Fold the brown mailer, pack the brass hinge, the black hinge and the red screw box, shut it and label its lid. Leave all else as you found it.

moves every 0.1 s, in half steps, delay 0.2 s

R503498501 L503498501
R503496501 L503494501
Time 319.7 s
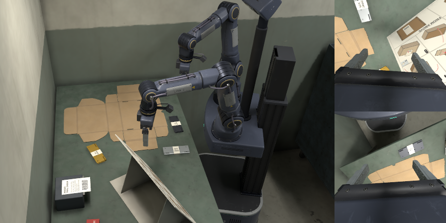C539 R529776653500600500488500401110e583702709 L488776551500600500487500401110e563710573

R503486501e500488500 L503486501e500488500
R504474503e500472500 L501474502e500474500
R502462504e500462500 L501462502e500462500
R501454502e500458500 L504452503e500458500
R503448501e500458500 L504446503e501458502
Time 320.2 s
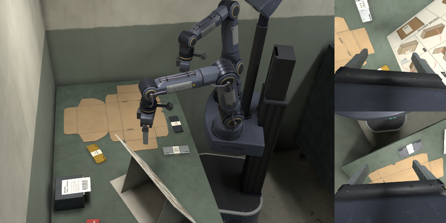C539 R530772653500600500488500401110e583699708 L488772551500600500487500401110e563707573

R503452501e500460500 L503450501e500458500
R501456502e500460500 L501456502e498460501
R501458502e500460500 L501458502e498460501
R504460503e500460500 L504458503e500460500
R504458503e500458500 L504456503e502458499
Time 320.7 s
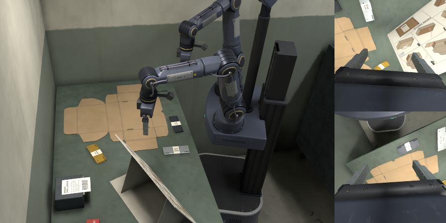C539 R529758653500600500488500401110e583686709 L488758551500600500488500401110e563694573

R503458501e500460500 L503458501e500460500
R503458501e500460500 L503458501e500460500
R503460501e500460500 L501458502e500460500
R504462503e500460500 L503460501e500460500
R501458502e500458500 L504456503e500458500
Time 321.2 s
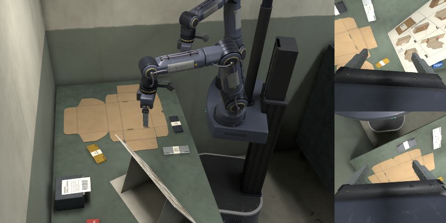C539 R529747653500600500488500401110e583675709 L488747551500600500488500401110e563683573

R501458502e500460500 L504458503e500460500
R503460501e500460500 L501460502e500460500
R504464503e500460500 L501464502e497460499
R504474503e497462499 L504472503e499462498
Re497476499 L504484503e500476500
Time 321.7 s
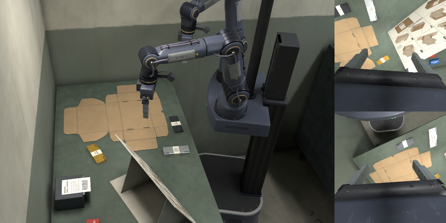C539 R529736653500600500488500401110e583663709 L488736551500600500487500401110e563672573

hold
R502498504
hold
hold
R503498501
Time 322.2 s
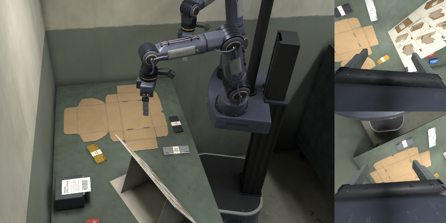C539 R529735653500600500488500401110e583660708 L488735551500600500488500401110e563669573

B501500504
B504500514
B508499529
B511499542
B514499553
B516500563
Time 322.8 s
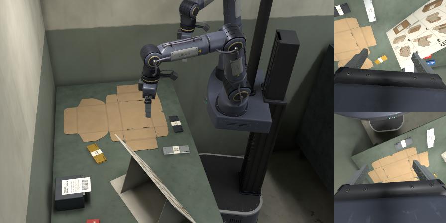C539 R527734649500600500494500400110e576661707 L492734544500600500494500400110e566669571

B518500569
B519499571
B519499572
B518500570
B516500565
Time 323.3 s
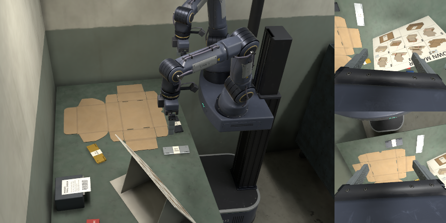C539 R521734630500600500519500402110e553661698 L514735520500600500519500402110e579669564

B514499556
B512499545
B509500533
B505500519
hold
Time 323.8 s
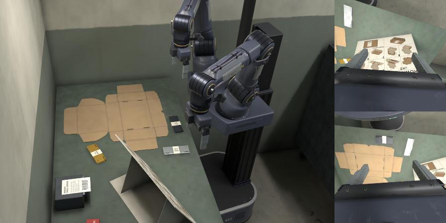C539 R520734614500600500539500408110e538660688 L536734504500600500539500408110e590669561

hold
hold
hold
hold
hold
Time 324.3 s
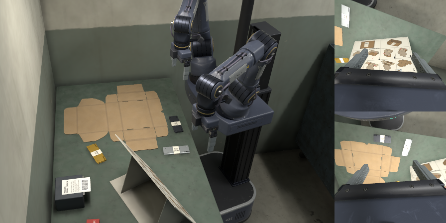C539 R520734612500600500541500409110e538661687 L539734503500600500541500409110e591669561

hold
R478514524515502504460 L472520534507502501460
R455530544529502506460 L441544562512504503460
R441538553535504508460 L428554572515504504460
R442538555535504508500 L432550571515504504500
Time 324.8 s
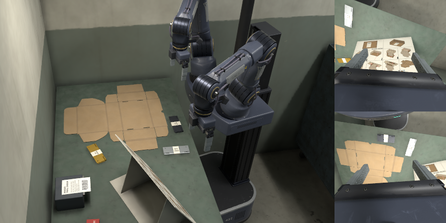C539 R517737615498600508540508409110e537661686 L534738507500600504540504408110e590669561

R441540557536504509460 L435550571513506505460
R436544562536504509460 L434552574511506504460
R434548565531504509460 L431550573511504504460
R431550564528504508460 L432548571508504503460
R431548564521504507460 L434548570506504504460
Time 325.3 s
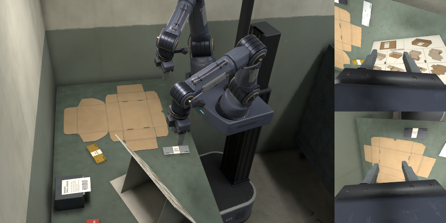C539 R498750632492590543534543416042e532664672 L513754528497598517535517408050e579672557

R432548566516504506472 L434550570504504503465
R432548566509502505500 L435550571501504502500
R431550564502502504500 L434548570498504501500
R433550563495504503500 L433546568496504502500
R433548563489504501500 L433546568494504501500
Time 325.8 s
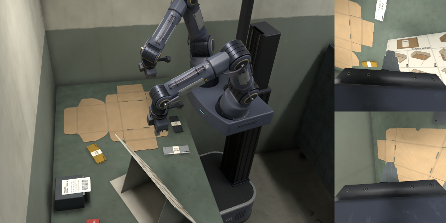C539 R478764649490583554529555422000e523668667 L494768547497598520531520407000e564677556

R435548563483502502500 L435548569491504500500
R435548563478502500500 L435548569489504501500
R435548563472504498500 L435546567487504500500
R436548562467504496500 L435546567487504500500
R439548558465504497500 L437548568487504500500
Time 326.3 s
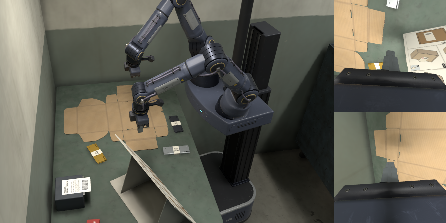C539 R460778666493591540527540412000e512671676 L476782565498599512528512405000e545685564

R442544555464504495500 L438548565486504498500
R444542554464504495500 L438552565488506499500
R444544554466504494500 L439560563491506500500
R445550551473502495500 L448572554496504500500
R446556548481502498500 L460584541498504501500
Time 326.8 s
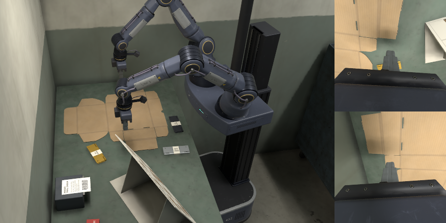C539 R444790680498599511525511404000e501676690 L459795582500600501524501403000e529695575

R452570543491504500500 L476596523501504502500
R462582536498506501500 L490598511501504502500
R477594522 L499572503
R492594511501504502500 L502538499
R499568503 L502518499
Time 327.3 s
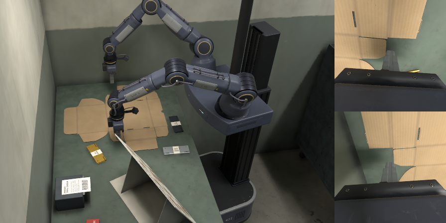C539 R431812692501600500521500402000e483695699 L451821590501600500520500402000e515717584

R502538499 L502510499
R504518498 L504506498
R504510498 L504506498
R502508499
R502506499 L502500499
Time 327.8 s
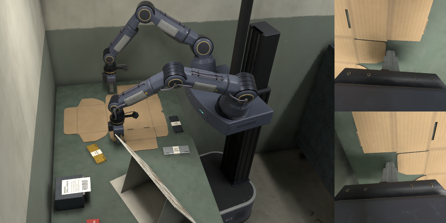C539 R430824693500600500520500402000e479703699 L451824590500600500520500402000e514719584

R504502498
hold
hold
R503498501
hold
R502498499
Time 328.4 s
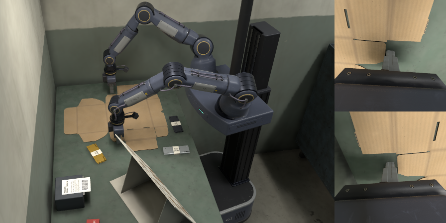C539 R430825693500600500520500402000e478704699 L451825590500600500520500402000e514719584

R503496496 L504498498
hold
L504496498
L504498500
hold
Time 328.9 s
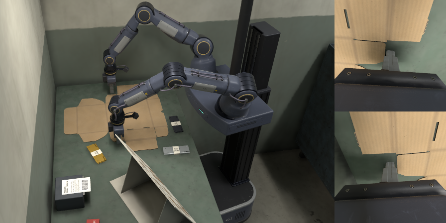C539 R430825693500600500520500402000e478704698 L451825590500600500520500402000e514719583

hold
hold
R502500499 L502500499
L502502499
R504502500 L504502498
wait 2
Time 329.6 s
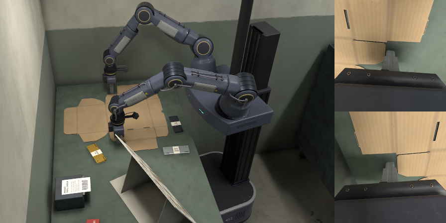C539 R430825693500600500520500402000e478704699 L451825590500600500520500402000e514719583

hold
R501498493 L500498504
R500500487 L501498511
R504500485 L500498513
R506496486 L500498513
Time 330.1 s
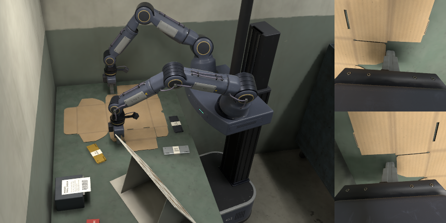C539 R430826691500600500520500402000e478704698 L451825591500600500520500402000e514719584

R505490487 L501490511
R505482487 L501482511
R504472494 L501474502
R504466494 L501468506
R505466491 L500464509
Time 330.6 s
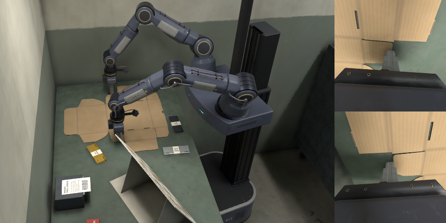C539 R431822689500600500520500402000e479702696 L451822593500600500520500402000e514717585

R506468488 L501468511
R506472484 L500472513
R505474487 L501476511
R501484502 L503484496
R498496519 L507496481
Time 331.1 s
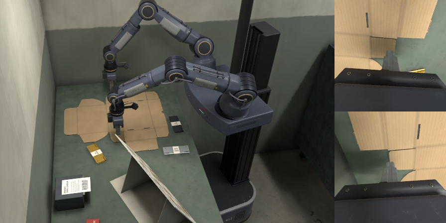C539 R432815686500600500520500402000e482697696 L450815596500600500520500402000e516714587

R496512529 L508512472
R495524527 L508526472
R499536516 L506538480
R503544505 L503544492
R503534496 L501534502
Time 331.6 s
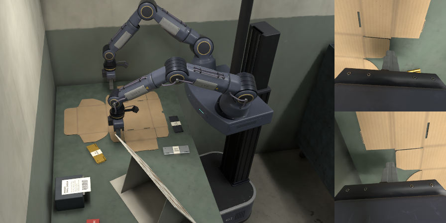C539 R430818692500600500520500402000e481698698 L451818591500600500520500402000e516714584

R504518489 L502518508
R505502487 L501502511
R506492488 L501494511
R504482489 L501486511
R506476488 L501476511
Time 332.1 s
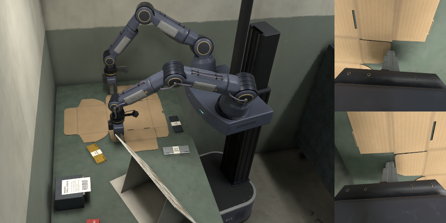C539 R431824690500600500520500402000e478703697 L451823592500600500520500402000e514718585

R506472484 L501470515
R507470479 L499470521
R508470472 L495472527
R509472463 L495472536
R512476447 L491476551
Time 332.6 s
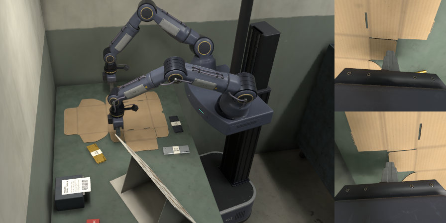C539 R432817685500600500520500402000e481698694 L450817597500600500520500402000e515715588

R516484437 L490484562
R515496430496500500500 L489496570504500500500
R514508433490500498500 L489508565508500503500
R513520445488500497500 L491522551511500504500
R510530457488500497500 L495530540512500503500
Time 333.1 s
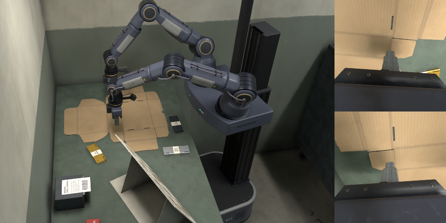C539 R435814670500600498520498402000e483695688 L447814612500600502520502402000e514715596

R508534472488500497500 L497534526514500502500
R505532482488500499500 L499534516513500505500
R505522491491500500500 L502522508508500503500
R505510496 L502510504
R504502498
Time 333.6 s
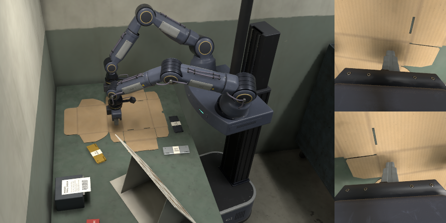C539 R437823661503599486520486403000e479702689 L445823621498599513520513403000e512723596

R502496499 L504496498
R502472499505500502500 L504472498496500500500
R502446499510500502500 L502446499490500498500
R504434498512500503500 L503436501488500499500
R504434498512500503500 L503436501488500499500
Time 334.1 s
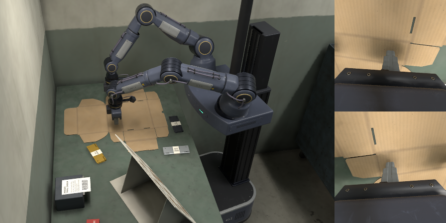C539 R437820661502599489520488403000e479701688 L445819621498599511520511403000e512722597

R503434496512500503500 L503436501488500497500
R507438501512500501500 L508438498489500496500
R535460527507500501500 L542460486493500499500e521448488
R564482554 L580484473497500499500
R575492564 L596492469
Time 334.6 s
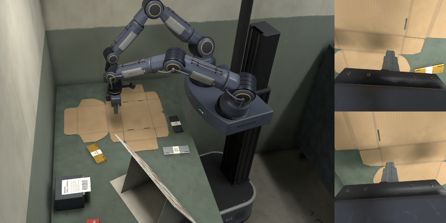C539 R440803663500600499520499402000e490687684 L449803620500600500520500402000e517709600

R579496566 L599494466
R576496566 L597496467
R577494567502500499500 L599496466
R579494566 L600494467
R578496565 L596496469
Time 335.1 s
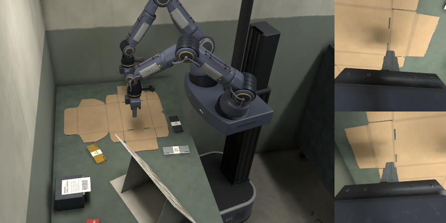C539 R460801682500600500520500402000e501677696 L475801611500600500520500402000e529689592

R579500566 L599500466
R573506565 L595508467
R569528560 L587530469
R559554549 L572554474
R537578531 L546578485
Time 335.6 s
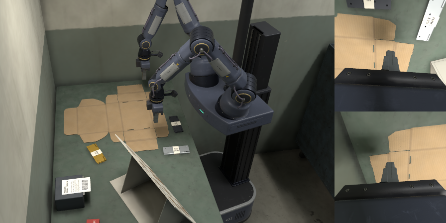C539 R480804699500600500520500402000e509672706 L500804603500600500520500402000e540680587

R519588515 L523588493
R507574505 L510572497
R503548501 L504546498
R504528498 L504528498
R501514497 L502514499
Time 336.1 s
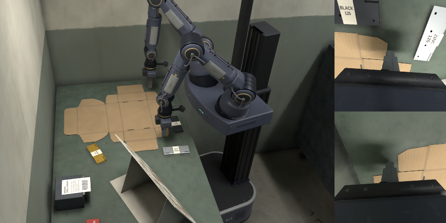C539 R485822704500600500520500402000e493684705 L506822601500600500520500402000e530688590

R502506499 L502506499
hold
hold
R502452499 L502452499
R502406499 L502406499
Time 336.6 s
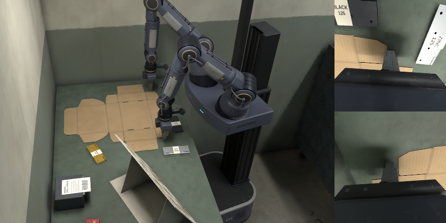C539 R485826704500600500520500402000e489689704 L506825601500600500520500402000e527692591

R504390500 L506390499
R504404498 L504406500
R504470494 L505472497
R505540491 L505542493
R502578495 L501580493
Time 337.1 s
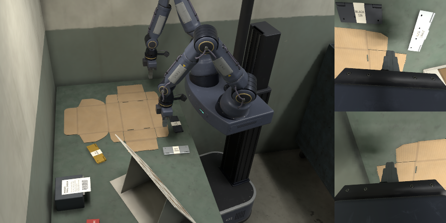C539 R486805703499600500520500402000e510672708 L507804601500600500520500402000e543678586

R502580499 L501582497
R503564501 L504564500
R504544500 L504542500
R504526498 L504526500
R502516499 L504516498
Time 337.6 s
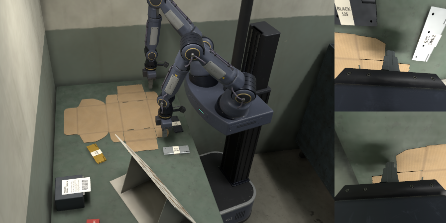C539 R486822703500600500520500402000e493685704 L507822600501600500520500402000e531688589

hold
R502500499 L502500499
hold
hold
R504498494 L500500504
R504498489 L498500510
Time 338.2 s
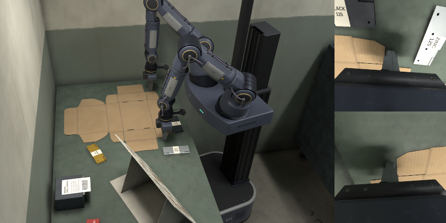C539 R486826703500600500520500402000e489689703 L507825600500600500520500402000e528691591

R505498487 L500498513
R505498487 L500496513
R506492488 L499492512
R505482487 L499484512
R504472485 L498472514
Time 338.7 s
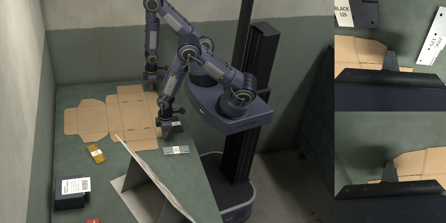C539 R486825701500600501519501402000e489689700 L507825601501600499520499402000e528691593

R506468484 L497466517
R505466487 L502468513
R505468487 L500468513e519482489
R506472486 L498472514
R506476488 L500476509
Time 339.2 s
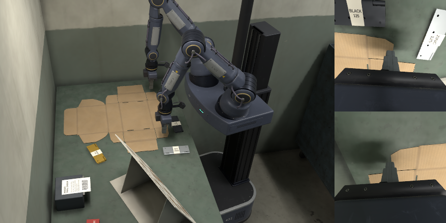C539 R487817697500600500520500402000e496681699 L506817605500600500520500402000e533685592

R501484502 L503486496
R498496519 L507498481
R496512529 L508512472
R496526529 L508524470
R497538517 L506538480
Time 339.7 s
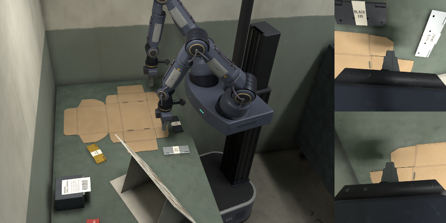C539 R486814699500600500520500402000e500678701 L506814604500600500520500402000e535684590

R500544504 L503546492
R505534496 L500534504
R505516491 L500516509
R504502489 L501504511
R504494489 L501496511
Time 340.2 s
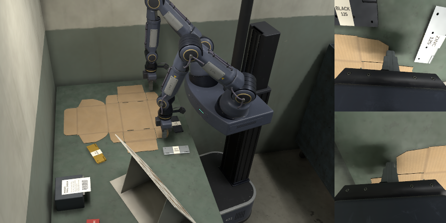C539 R486824701500600500520500402000e491687702 L507823601500600500520500402000e529690590

R506486488 L501484511
R505476487 L501476511
R506470484 L499472516
R507470479 L498470519
R507472472 L497472526
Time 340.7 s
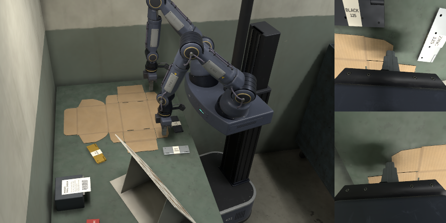C539 R487821698500600500520500402000e492685699 L506820604500600500520500402000e530689592

R509472463 L496474538
R512476447 L491478551
R516484437 L488484563
R518498431496500500500 L486496569504500500500
R515510435492500497500 L487510566508500503500
